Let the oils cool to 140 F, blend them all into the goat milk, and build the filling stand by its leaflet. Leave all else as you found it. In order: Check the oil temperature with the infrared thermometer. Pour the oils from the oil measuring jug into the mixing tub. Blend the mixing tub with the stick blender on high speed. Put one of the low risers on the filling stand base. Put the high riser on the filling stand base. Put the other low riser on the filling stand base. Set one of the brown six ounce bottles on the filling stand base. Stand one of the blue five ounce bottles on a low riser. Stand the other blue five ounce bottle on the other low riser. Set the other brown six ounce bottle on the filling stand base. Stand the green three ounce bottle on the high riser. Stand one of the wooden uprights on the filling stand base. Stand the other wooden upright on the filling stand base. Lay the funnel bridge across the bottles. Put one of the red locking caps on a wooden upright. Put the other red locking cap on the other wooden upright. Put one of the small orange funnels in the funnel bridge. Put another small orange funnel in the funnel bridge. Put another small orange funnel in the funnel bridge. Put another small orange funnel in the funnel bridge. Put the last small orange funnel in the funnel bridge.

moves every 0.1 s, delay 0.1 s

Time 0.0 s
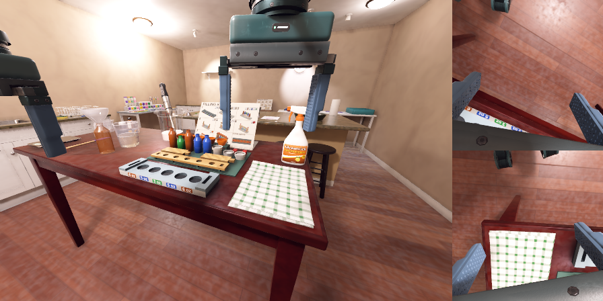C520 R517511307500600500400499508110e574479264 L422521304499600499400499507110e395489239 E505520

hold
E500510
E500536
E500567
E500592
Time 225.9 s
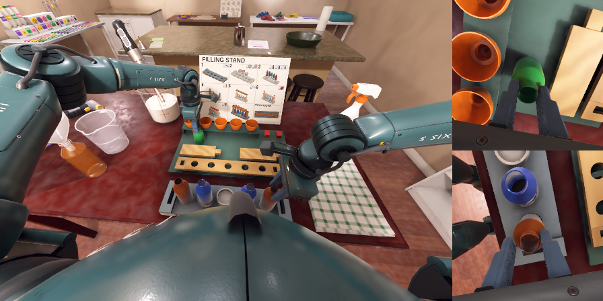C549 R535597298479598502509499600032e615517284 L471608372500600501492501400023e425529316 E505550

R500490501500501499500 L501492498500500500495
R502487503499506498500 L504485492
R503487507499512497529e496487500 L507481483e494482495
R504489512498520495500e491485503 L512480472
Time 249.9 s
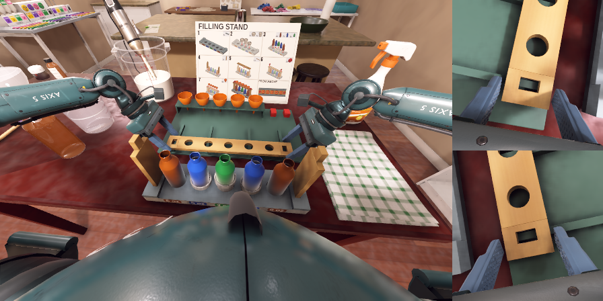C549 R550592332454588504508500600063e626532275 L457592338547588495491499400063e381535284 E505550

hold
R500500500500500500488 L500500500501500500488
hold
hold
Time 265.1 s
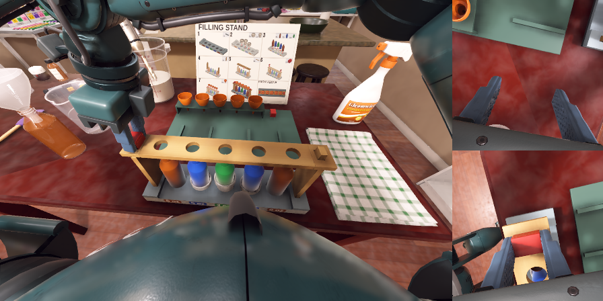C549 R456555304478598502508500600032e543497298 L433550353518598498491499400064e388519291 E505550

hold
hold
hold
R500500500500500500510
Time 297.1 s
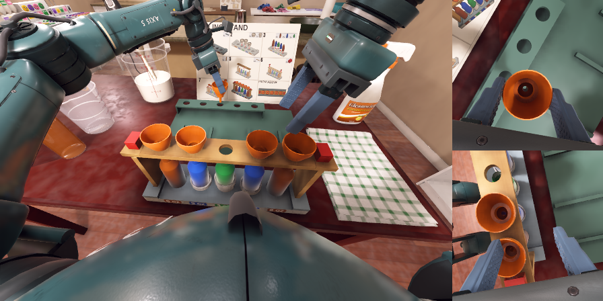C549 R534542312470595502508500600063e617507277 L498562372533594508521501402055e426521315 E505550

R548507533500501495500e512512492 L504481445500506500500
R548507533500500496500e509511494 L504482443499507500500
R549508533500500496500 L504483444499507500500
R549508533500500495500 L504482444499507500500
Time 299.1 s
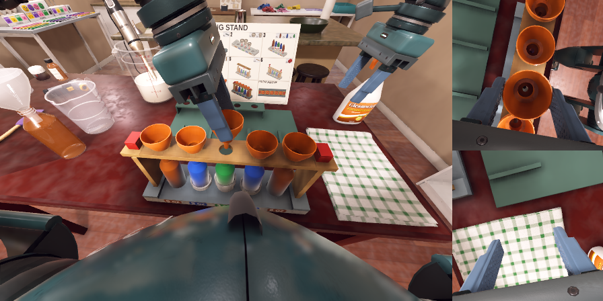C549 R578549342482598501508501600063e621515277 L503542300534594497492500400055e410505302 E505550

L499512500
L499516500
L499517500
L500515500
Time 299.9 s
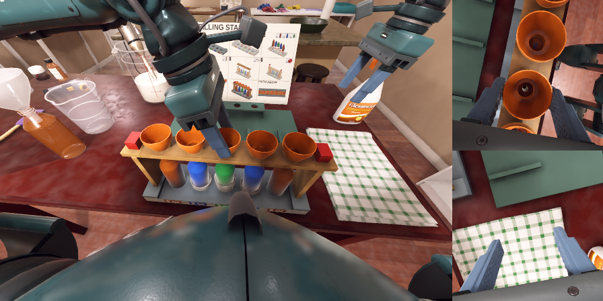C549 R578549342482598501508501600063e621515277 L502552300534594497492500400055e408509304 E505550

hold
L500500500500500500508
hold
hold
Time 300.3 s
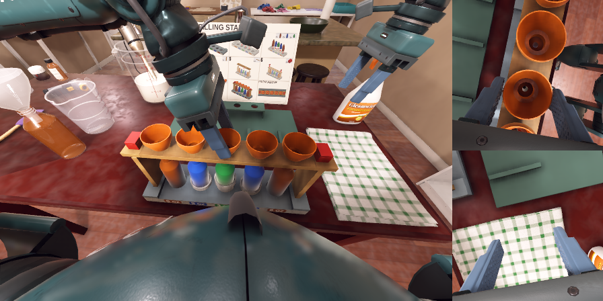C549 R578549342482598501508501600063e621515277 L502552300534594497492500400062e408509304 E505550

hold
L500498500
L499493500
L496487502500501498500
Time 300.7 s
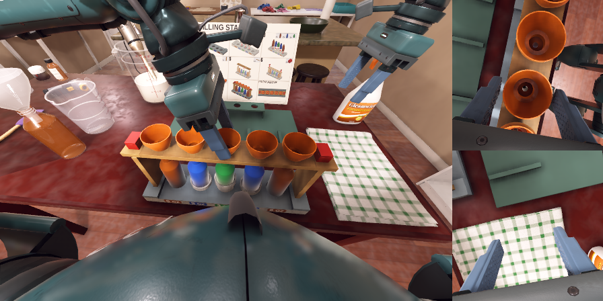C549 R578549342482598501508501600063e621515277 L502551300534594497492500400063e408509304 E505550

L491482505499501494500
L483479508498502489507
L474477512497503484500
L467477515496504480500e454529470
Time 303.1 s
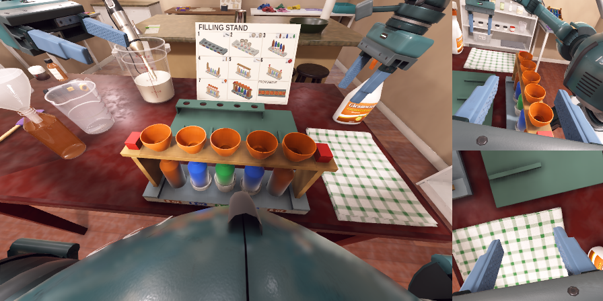C549 R578549342482598501508501600063e621515277 L456519320593524472471500404070e375536273 E505550

hold
hold
hold
hold
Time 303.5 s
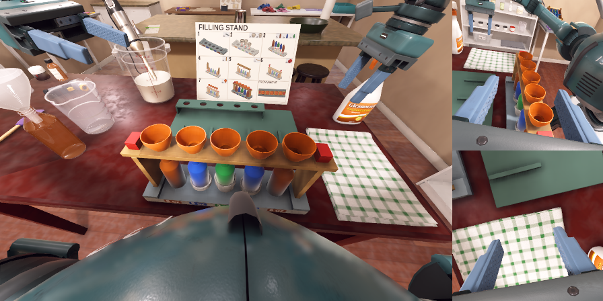C549 R578549342482598501508501600063e621515277 L456519320593524472471500404070e375536273 E505550

hold
hold
hold
hold
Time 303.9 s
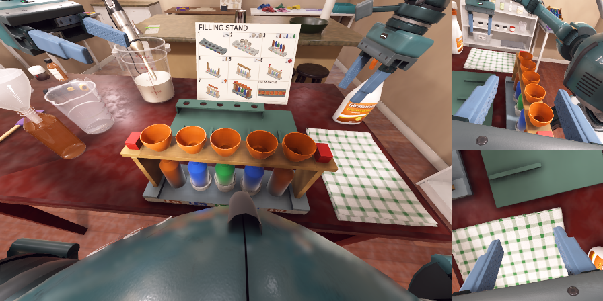C549 R578549342482598501508501600063e621515277 L456519320593524472471500404070e375536273 E505550

done
